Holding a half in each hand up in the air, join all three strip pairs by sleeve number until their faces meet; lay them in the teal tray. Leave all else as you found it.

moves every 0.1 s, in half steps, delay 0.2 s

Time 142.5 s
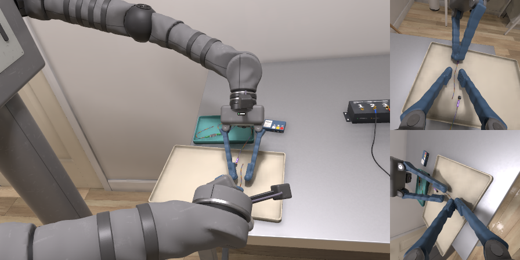C537 R503633356515571569533562429000e414565293 L506633366483571431403500524016e454565461

R500504498 L500500498
R497504496 L499502496
R497504495 L499504496
L500506498
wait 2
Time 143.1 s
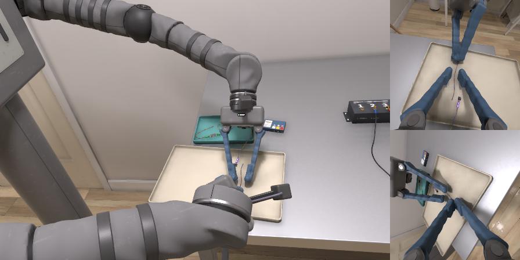C537 R502633356515571569533562429000e414565293 L506633366483571432403500524016e453565461

hold
hold
R499504496
hold
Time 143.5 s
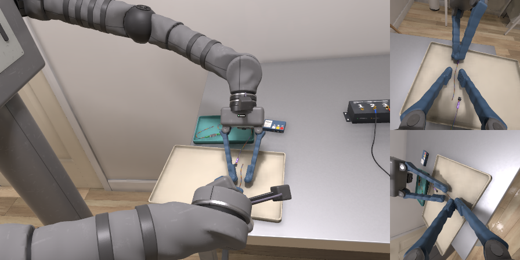C537 R502633355515571569533562429000e414565293 L506634366483571431403500524016e453565461

hold
hold
hold
hold
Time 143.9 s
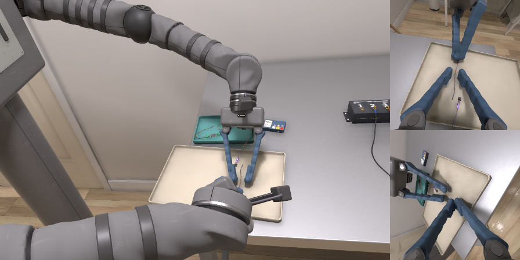C537 R502633355515571569533562429000e414565293 L505634366483571431403500524016e453565461

L502502500500500500484
hold
hold
hold
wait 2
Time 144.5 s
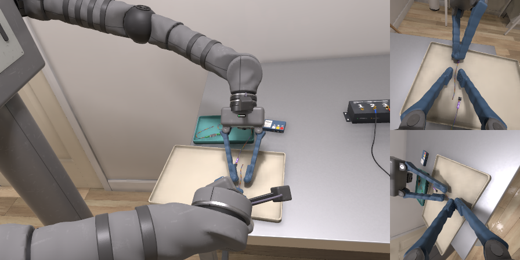C537 R502633355515571569533562429000e414565293 L506634366483571432403500524002e453565460

R498502498
R497496495
R495490493
R496488493
hold
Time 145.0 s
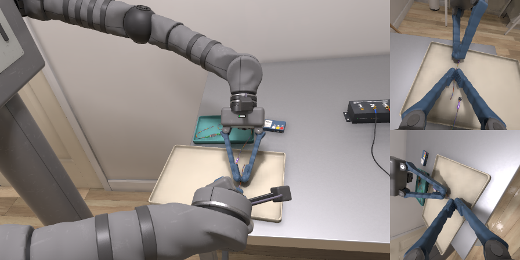C537 R502633355515571569533562429000e414565293 L506634366483571431403500524000e453565460

hold
hold
hold
hold
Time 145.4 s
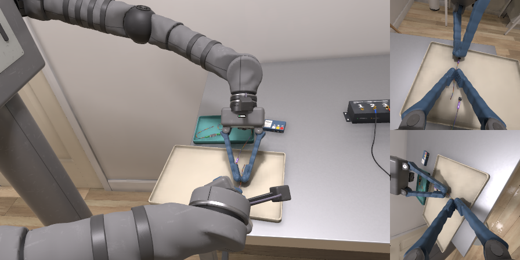C537 R502632354515571569533562429000e413564292 L506634366483571431403500524000e453565460

hold
hold
hold
hold
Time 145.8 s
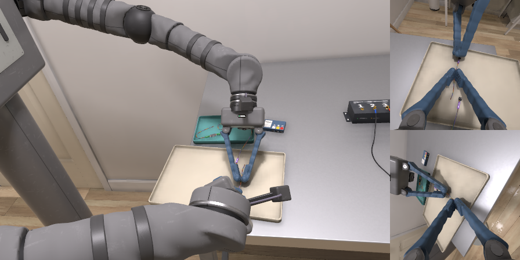C537 R502632354515571569533562429000e413564292 L506634366483571431403500524000e453565460

hold
hold
hold
hold
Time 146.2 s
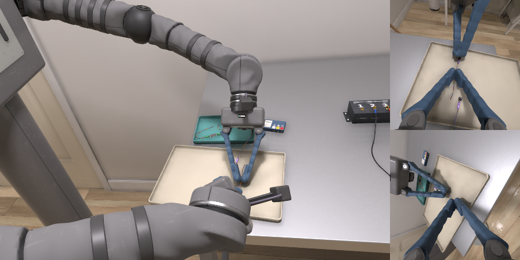C537 R502632354515571569533562429000e413564292 L506634366483571431403500524000e453565460

hold
hold
hold
hold
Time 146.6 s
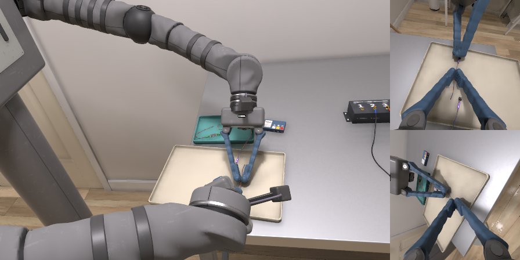C537 R502632354515571569533562429000e413564292 L506634366483571431403500524000e453565460

hold
hold
R496484491501504504526 L500498500
R495468483502508508500 L500494500
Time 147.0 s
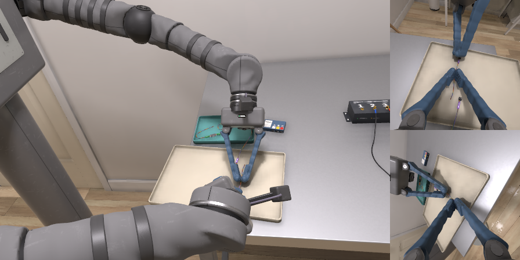C537 R502632354515571569533562429000e413564292 L506634366483571431403500524000e453565460

R499462484503518516500 L500488502
R505470495505526524500 L500486502
R511480504506534529500 L501484504
R514482507506536531500 L501482504500498500500
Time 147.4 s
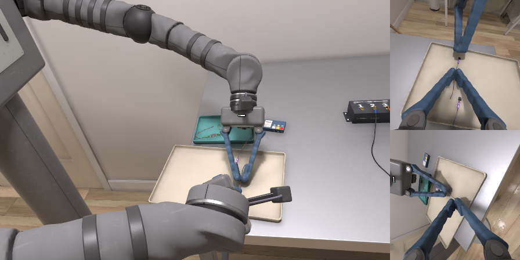C537 R501628352515571569527564428003e412562290 L506633366483571432403500524000e454565461

R514484509504536532500 L500478502502498500500
R514484509504536532500 L503476504
R512484510504536532500 L502472502504498499500
R514482509506536529500 L502470502506496501500
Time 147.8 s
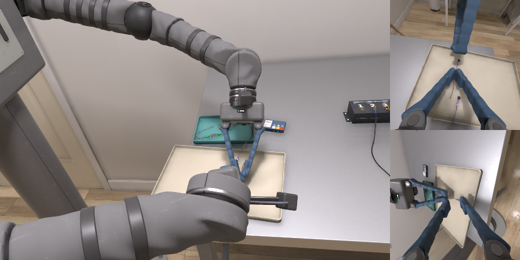C537 R503625353516572568501569427026e413560290 L506630367484571432403500523000e454563463

R513482512506536529500 L502468502508496498500
R513484512506536531500 L502468502508496498500
R513484512504536532500 L502468500508496498500
R514484509504536532500 L502466500508496498500
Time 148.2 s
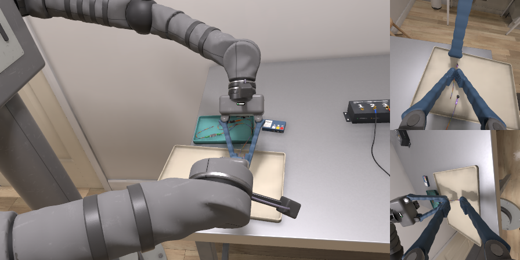C537 R505622354517573566474568432026e415558291 L506625367485573434402500522000e456560465

R514484509504536532500 L502468500508496498500
R514484507504536532500 L502468502508496498500
R514484509506536531500 L502468502508496500500
R514484509506536531500 L502468502508496500500
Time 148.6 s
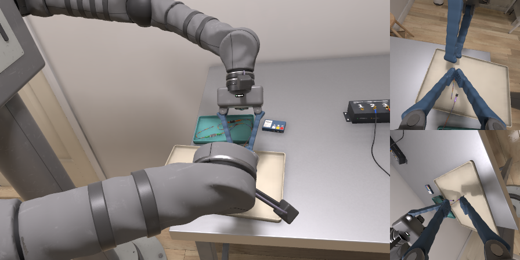C537 R508619356518574565448563442026e417556292 L507620367488576437402500519000e457555467

R512484510506536531500 L505468503508496498500
R514482509504536530500 L507470505508496498500
R512484510504536530500 L514470507508496498500
R512484510504536532500 L516474509508496498500
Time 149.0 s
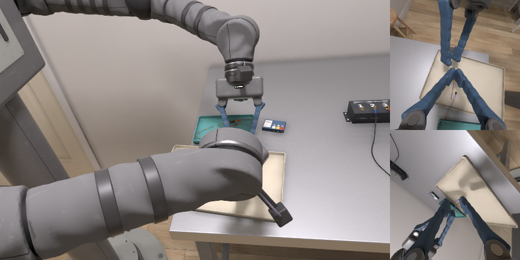C537 R510617358517575564427553457026e419554294 L507615367489579440401499517000e458550467

R512484510504536532500 L520476510510494498500
R514482511504536532500 L523482512510494498500
R514486509504536532500 L525484513508496498500
R513486512506534531500 L525488513508496498500
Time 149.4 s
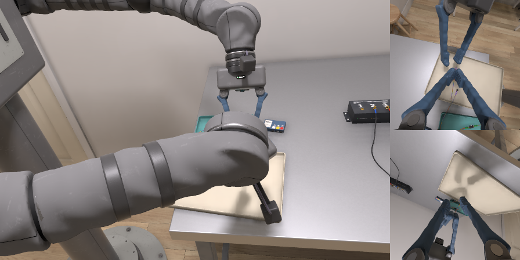C537 R512614359517577562411539476026e422552296 L510610369492582443401500514000e459546466

R511490512506534529500 L525490513506496499500
R509494515506536529500 L523492512506496499500
R507500517504536532500 L521494512506496499500
R508504519504536532500 L516496511506498499500
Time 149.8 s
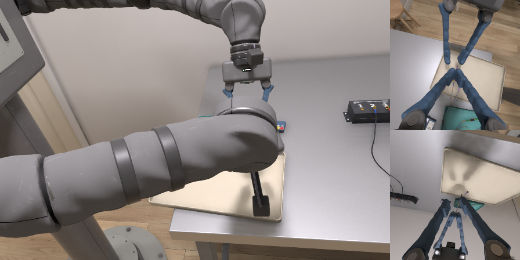C537 R514611361515578561403522496026e425550299 L514608371494585447401500511000e459543464

R507506517504534530500 L514496507504498499500
R505508515503532526500 L511498506504498499500
R502506512503522518500
R501504506502512510500
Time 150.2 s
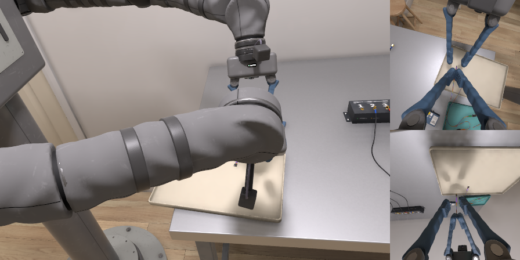C537 R515612364513579560402504517026e427549302 L517607373495586449400500510000e459541462

hold
hold
hold
hold
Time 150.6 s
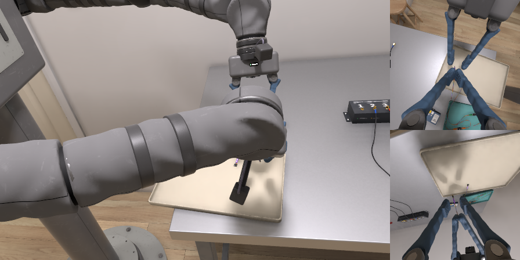C537 R516612365513579560404496527026e428549303 L518607373496587450400500509000e459541461

hold
hold
hold
hold
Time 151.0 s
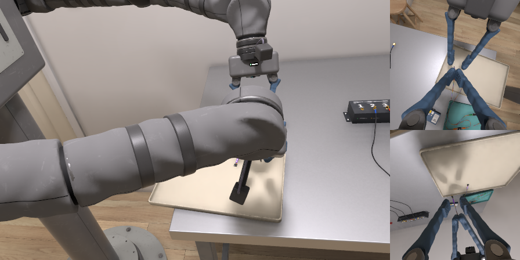C537 R516612365513579560404496526026e428549303 L518606373496587450400500509000e459541461

hold
R503502505498488498494 L502500500500512500500
R506506511493476495500 L504500501500524500500
R509510516491466494500 L504500499500532500500
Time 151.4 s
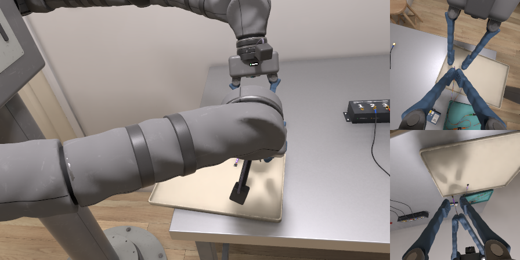C537 R516612365513579560404496526026e428549303 L518606373496587450400500509000e459541461

R511512516488460492500 L502500500500534500500
R511510516489460494500 L500500498500524500500
R511508516489464494500
R506504511493476495500
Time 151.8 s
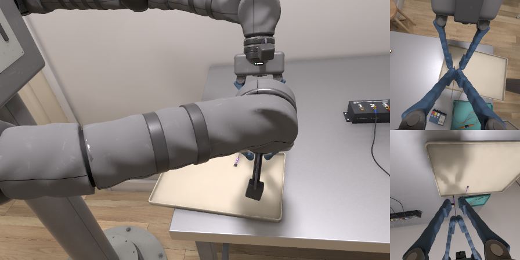C537 R517614368506581558401499510020e433548311 L518606373488587452403500524000e457541451

R504504507
L500500500
hold
R500500500
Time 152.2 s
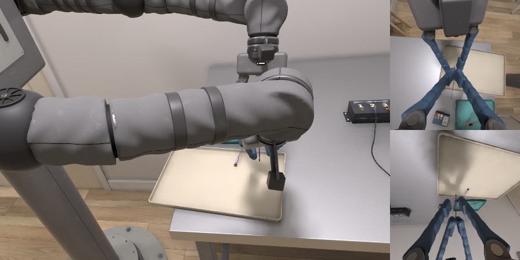C537 R518615370499584555400502494020e438547321 L518606373485587452404500529000e455541444

hold
hold
hold
hold
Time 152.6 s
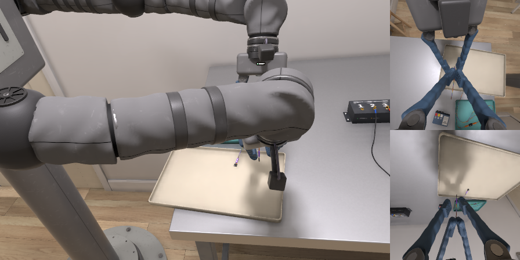C537 R518615370499584554400503494020e438547321 L518606373485587452404500529000e455541444

hold
hold
hold
Re502490502
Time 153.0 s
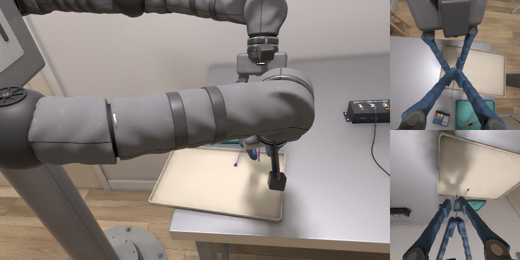C537 R518615370499584554400503494020e438547321 L518606373485587452404500529000e455541444

Re505480503
Re505472505
Re505468505
R500500500e505468507
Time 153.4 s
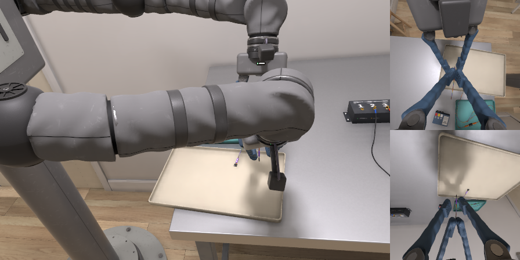C537 R518615370499584554400503494020e438545321 L518606373485587452404500529000e455541444

Re506466511
Re507466513
Re507468515
R500500498500502500500e504470509
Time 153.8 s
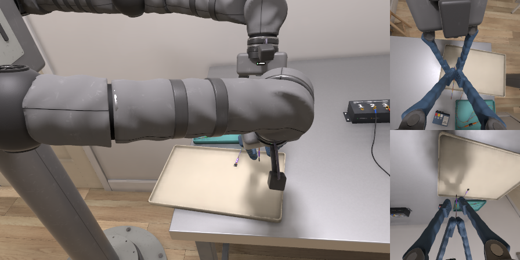C537 R518615370499584554400502494020e439540323 L518606373485587452404500529000e455541444

R500500500501512496500e491470475 L502502500500494500500
R500502502502524491500 L500500498500486500500
R500500502506536487500 L498500498500478500500
R501500504507542484500 L495498497500472500500
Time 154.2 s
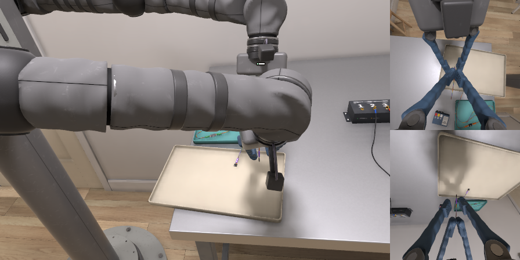C537 R518615370503584555400504499020e438534320 L518607373487587452404500526000e456541447

R501498504509544484500 L495498497498470500500
R499498504509544484500 L495496497498470500500
R498498502509544482500 L495498497498470500500
R498498502509546482500 L495498497498468500500
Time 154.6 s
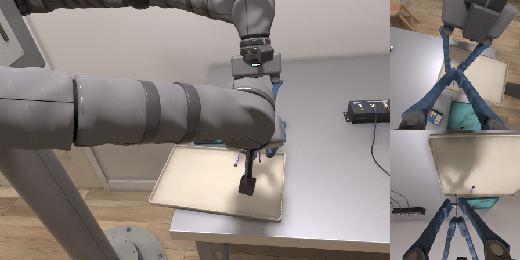C537 R519615370524580554404513524020e432528307 L518607373495587451401500510000e459541460

R500498502509546482500 L495500497500468500500
R501498504509544484500 L496498499498470500500
R500498502507536486500 L498500498500476500500
R498498502506526491500 L498500500500482500500
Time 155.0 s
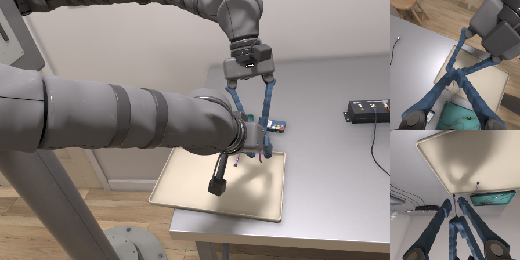C537 R518615371543575550413519546020e429523303 L517606372503587450400500494000e459540465

R500498502505520493500 L498500498500486500500
R502498500503518493500e507474523 L498500498500488500500
R502498500503518493500e502488510 L498500498500488500500
R499502496502524491500e499502496 L498500498500484500500
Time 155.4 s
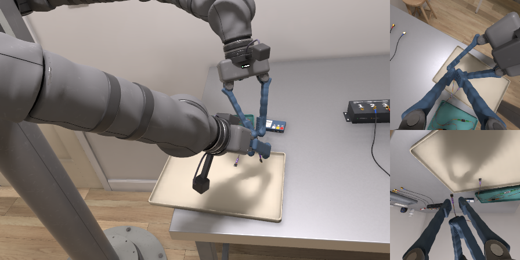C537 R518615371555570545423522560020e430512309 L517606372509587451402500482000e460539469

R499504494504534489500e498514488 L498500498500478500500
R497504495506542487500e496532480 L498500500500474500500
R497502496505546485500e495552473 L498500498500470500500
R496502499507546484500e493572467 L496500499500470500500
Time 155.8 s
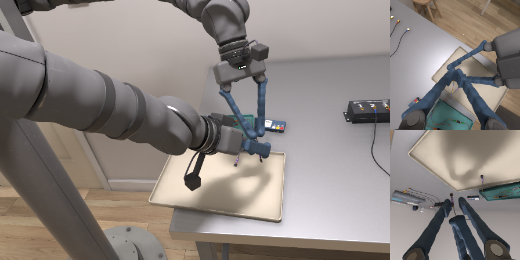C537 R518615371564566538433524570020e430513309 L516606372513587452404500473000e460538470

R496502499507546484500e491590467 L495500497500470500500
R497502496507546484500e493602473 L496500499500470500500
R497500496507546482500 L496500499500468500500
R497500495507546482500 L496498499500468500500
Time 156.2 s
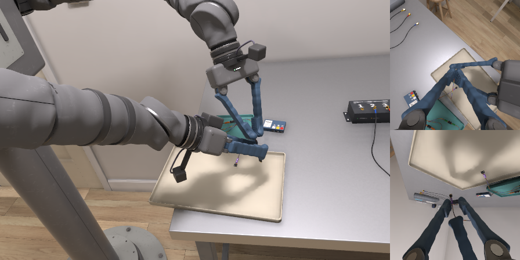C537 R518615371578559522456526586020e429523304 L516606372522587455410500457000e460536472

R496498499509546482500 L496500499500468500500
R498498498509546482500 L496500499500470500500
R498500498506546480500e519566543 L495500497500470500500
R496500499507546482500e520566551 L496500499500470500500
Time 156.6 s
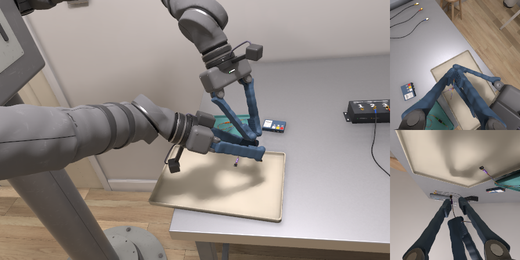C537 R517615371586551502483525595020e430537304 L515606371530587460419500441000e460534472

R494500499507546482500e519566555 L496500499500468500500
R494500499507546482500e515570556 L496500501500468500500
R494500499507546482500e512572561 L496500499500470500500
R496500499505544483500e508572562 L496502499500472500500
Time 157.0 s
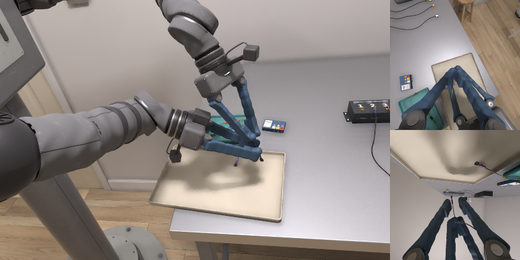C537 R517615370588543481510520597020e433548311 L514606371536587465431500428000e460532470

R496500499505542485500e506566560 L496500499500474500500
R496500499504532487500 L498500498500480500500
R496500499
hold
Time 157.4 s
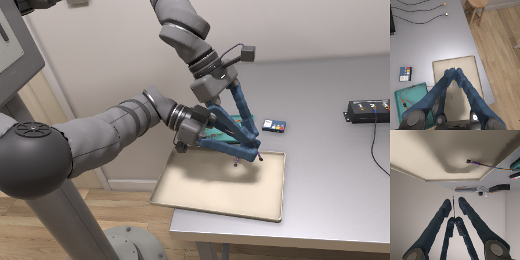C537 R516615370584536459538514591020e435562323 L514606371542586472445500417000e460530466

hold
hold
hold
hold
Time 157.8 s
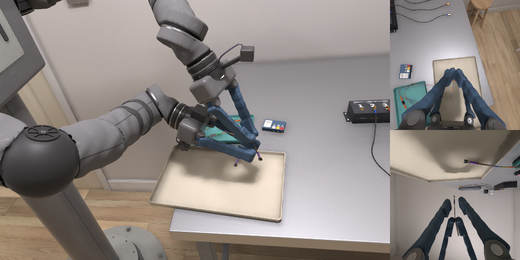C537 R515615370583534457541513590020e435563325 L514606371542586473446500416000e460530465

hold
hold
hold
R507498496505498497496
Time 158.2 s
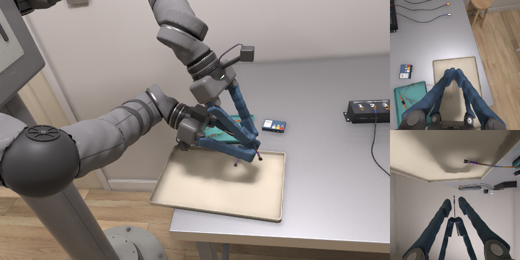C537 R515615370583534457541513590020e435564325 L514606371542586473446500416000e460530465

R513496493509496496500
R518496488513494493500
R518498488513492493500
R513498491
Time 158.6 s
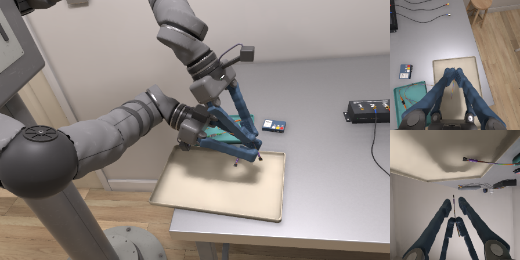C537 R517615369584534459540510591020e434563324 L514606371542586473446500416000e460530465

R507498496
hold
R502500500500500500484
hold
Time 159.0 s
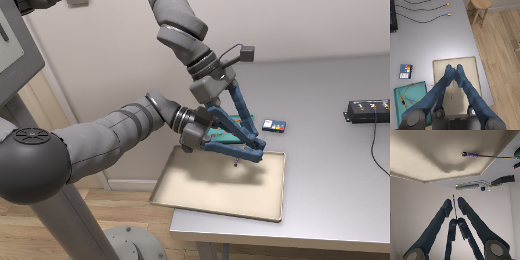C537 R519615368587534463538505593016e434561320 L514606371542586473446500416000e460530465

R500500500
hold
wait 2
L500500500500500500513
hold
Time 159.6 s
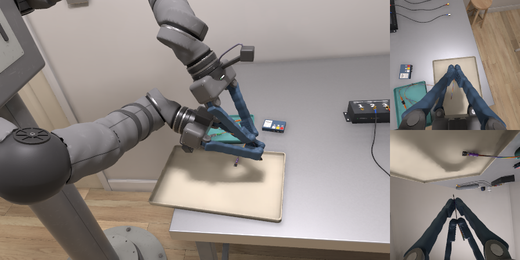C537 R519615368587534463538505592002e434561320 L514606371542586473446500416000e460530465

hold
hold
hold
hold
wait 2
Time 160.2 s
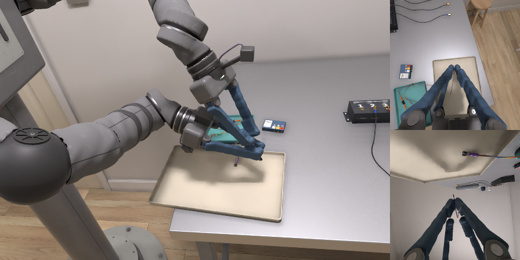C537 R519615368586534463538505592002e434561320 L514606371542586473446500416013e460530465

hold
hold
hold
R481498506496496501500e499498494 L493488505
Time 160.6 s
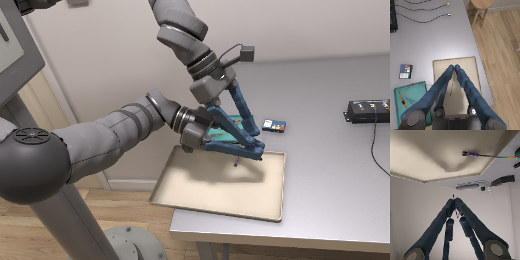C537 R519615368586534463538505592002e434561320 L514606371542586473446500416013e460530465

R463496509490492500500e496500489 L488476511502502500500
R456494507482484500500e494494479 L485470517504510501500
R463490499471478498500e493482473 L488478523507518503500
R472488491465472499500 L495488525509524504500
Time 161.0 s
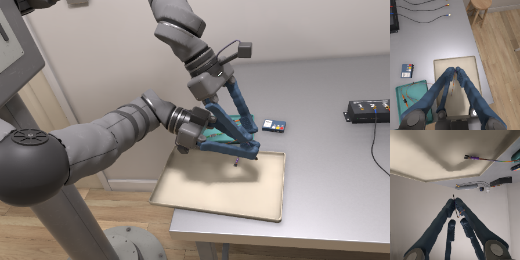C537 R515614369588533465535508593002e433561319 L512604372542586473446500416013e460529466

R475488489463470499500 L499496527511528504500
R477488488463470499500 L501500524513530504500
R477488486463470499500e496456468 L503504526513530504500
R477488488463470499500e497452472 L503504526511530504500
